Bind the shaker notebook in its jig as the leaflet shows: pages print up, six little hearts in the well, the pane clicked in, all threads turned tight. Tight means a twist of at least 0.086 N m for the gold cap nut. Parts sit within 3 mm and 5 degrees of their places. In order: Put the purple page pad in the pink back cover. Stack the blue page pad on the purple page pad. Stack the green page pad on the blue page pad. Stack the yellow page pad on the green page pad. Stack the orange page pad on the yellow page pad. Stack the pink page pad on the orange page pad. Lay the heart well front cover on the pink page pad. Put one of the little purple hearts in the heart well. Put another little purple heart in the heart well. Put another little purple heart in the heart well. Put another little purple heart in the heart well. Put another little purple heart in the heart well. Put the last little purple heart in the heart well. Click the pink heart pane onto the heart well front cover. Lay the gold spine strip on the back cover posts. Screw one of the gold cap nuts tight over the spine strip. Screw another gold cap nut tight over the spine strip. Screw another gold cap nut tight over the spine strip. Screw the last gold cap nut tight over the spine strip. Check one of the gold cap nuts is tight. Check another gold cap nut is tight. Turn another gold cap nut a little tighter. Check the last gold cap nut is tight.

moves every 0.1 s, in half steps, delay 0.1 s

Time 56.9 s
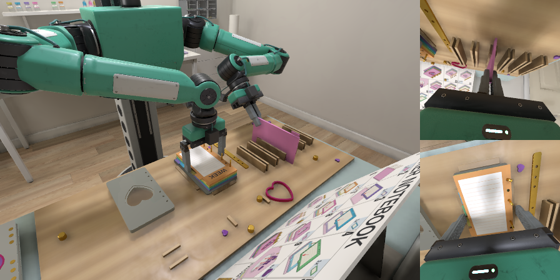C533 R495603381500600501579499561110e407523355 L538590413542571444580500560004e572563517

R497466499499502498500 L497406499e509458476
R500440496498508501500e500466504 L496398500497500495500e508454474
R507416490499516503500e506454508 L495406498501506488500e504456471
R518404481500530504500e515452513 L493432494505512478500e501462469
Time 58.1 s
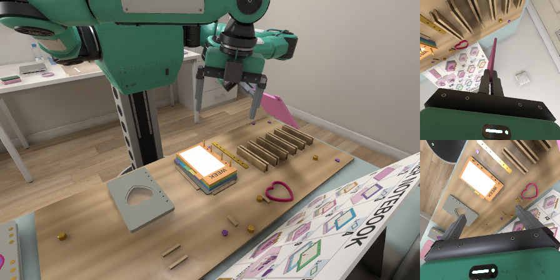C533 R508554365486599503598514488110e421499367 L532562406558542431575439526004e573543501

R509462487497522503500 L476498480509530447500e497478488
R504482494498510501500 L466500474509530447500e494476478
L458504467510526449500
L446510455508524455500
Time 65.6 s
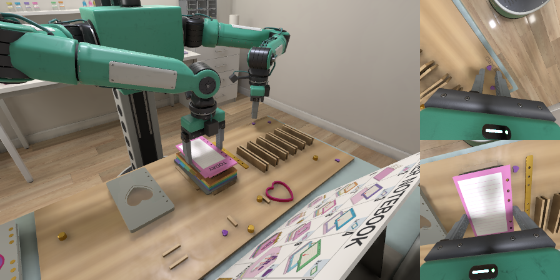C533 R494597382501600501580499560096e406519356 L540600448500600500515501599023e576546536

R498506501
hold
hold
hold
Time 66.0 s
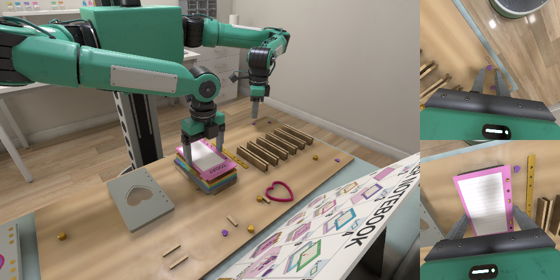C533 R494599382501600501580499560096e407520356 L540600448500600499515501599023e576546535

R497502499
R497506499
R498508501
R498510501
R498508501
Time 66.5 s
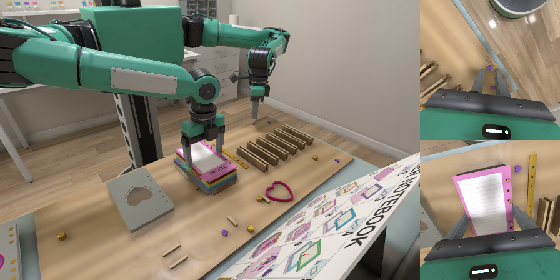C533 R494600382501600501580499560096e407521356 L540600448500600499515501599023e576546535

R498504501499500498514
hold
hold
hold
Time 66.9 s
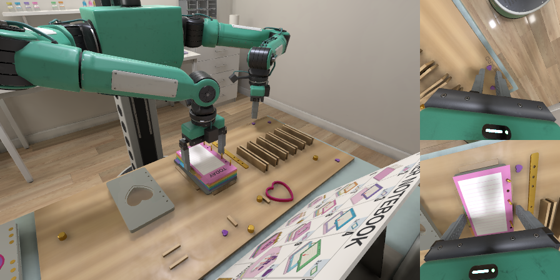C533 R494602382501600501580499560110e407521355 L540600448500600499515501599023e576546535

R496496502
R496482502
R495466498
R484452490
R467446476
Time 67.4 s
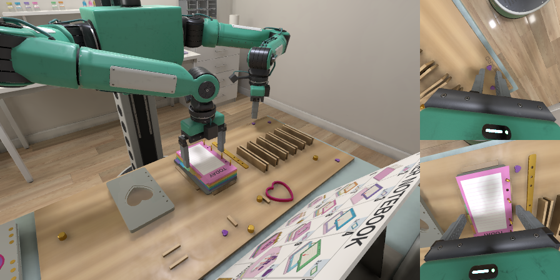C533 R494598382501600501580499560110e406520355 L540600448500600500515501599023e576546535

R444462455e440478490
R425482438501500502460
R414496428499500503460
R411500427498500501460
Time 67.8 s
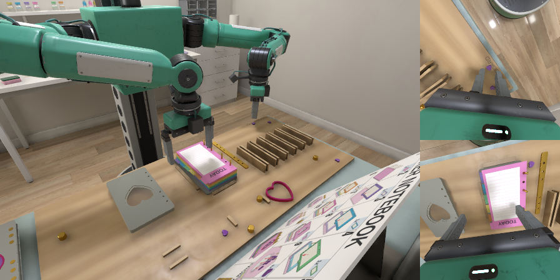C533 R486590374501600500580499560110e393515353 L540600448500600499515501599023e576546535

R414500429
R420500438501500502500e425504500
R441502454501500502460
R464500470498500501460
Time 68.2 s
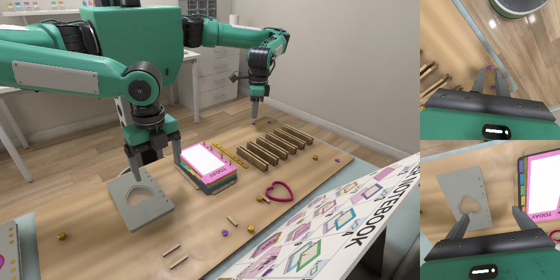C533 R467591358501600500580499560095e373517352 L540600448500600500515501599023e576546536

R483500486498500501468
hold
hold
hold
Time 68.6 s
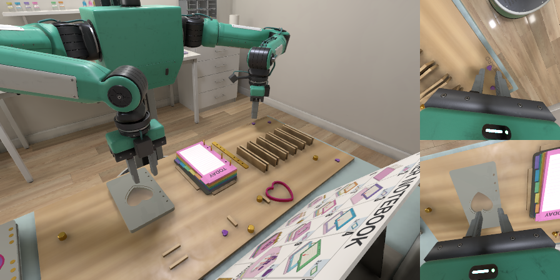C533 R460591352500600500580500560034e368517352 L540600448500600500515500599023e576546535

hold
hold
R501498502
L498498501
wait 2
R500504504
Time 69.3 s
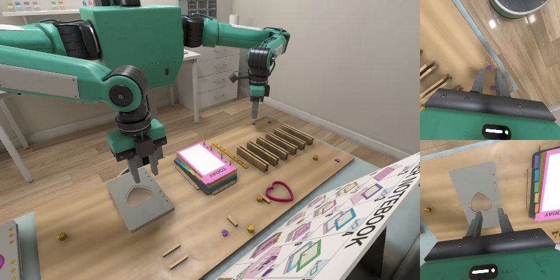C533 R461591352500600500580500560034e368517352 L540600448500600500515500599023e576546535

R503512507
R509526509500498500500
R513536509
R511540510501500502500
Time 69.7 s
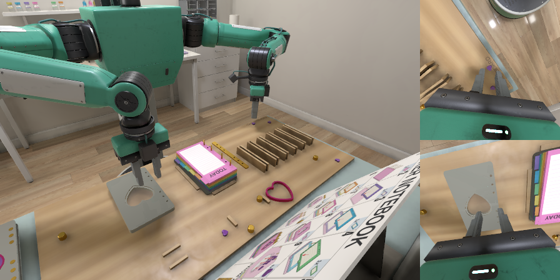C533 R462595354500600500580500561034e370519352 L540600448500600500515501599023e576546535

R508538507
R504532505
R499524503
R496516502
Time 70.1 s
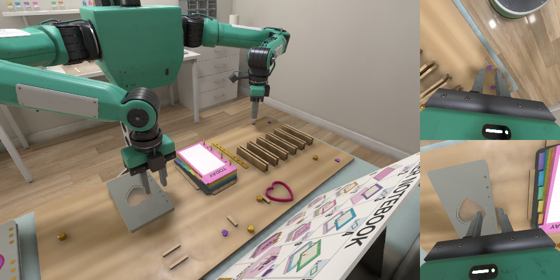C533 R464603355499600500580500560034e374523351 L540600448500600500515501599023e576546535

R498508501
hold
hold
R498498501500498500466
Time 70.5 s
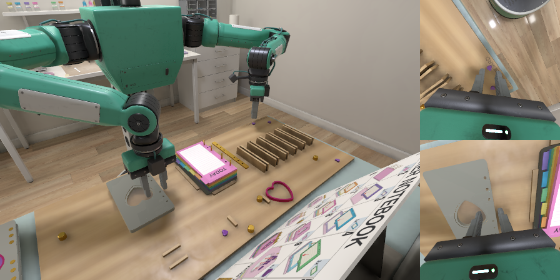C533 R464605355499600500580500560034e374524351 L540600448500600500515501599023e576546535

hold
hold
hold
R498496501
R498484501
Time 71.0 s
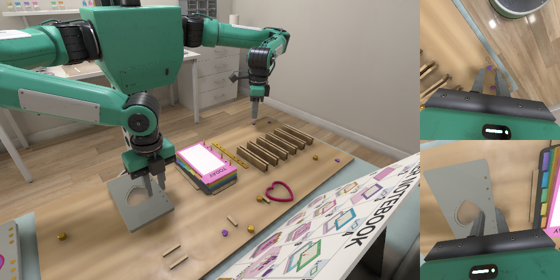C533 R464605355499600500579500561024e374524351 L540600448500600500515501599023e576546535

R501468502e501482502
R508448507e508472503
R517434517e517470503
R539444533e541474503
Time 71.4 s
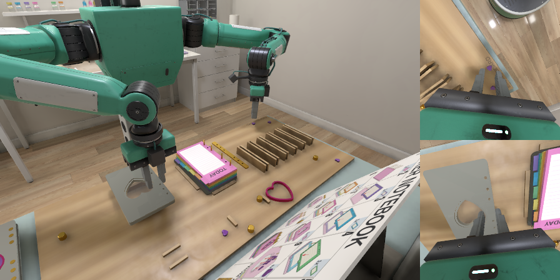C533 R465597356499600500579500561024e374521351 L539600448500600500515500599023e576546535

R560466549500502500500e565484503
R578480559e584492505
R585488564e593492510
R584492567
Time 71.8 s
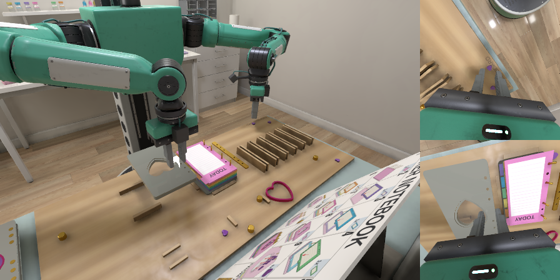C533 R477591365499600501580500560024e386516352 L540600448500600500515500599023e576546535

R583492565
R573498557
R559504546
R536506530
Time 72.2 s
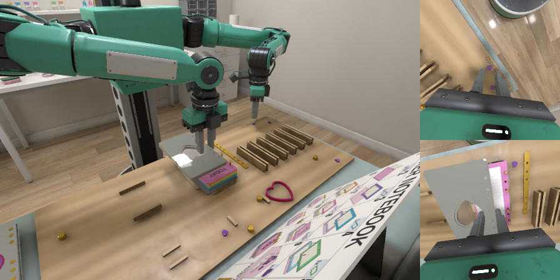C533 R497590380499600501580500560024e406516356 L540600448500600500515501599023e576546535

R516506515
R503502505
hold
hold
